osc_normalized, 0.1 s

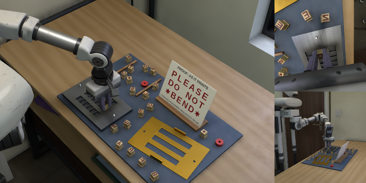R 615 -16 46, -1 -1 -100, -98 20 1, 16. Base. Camera -46 -636 1036, 56 41 -72, 59 -81 0

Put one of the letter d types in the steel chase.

[-0.001, 0.001, -0.018, 0.000, 0.000, 0.000, 1.00, 0.000, 0.000, 0.000]
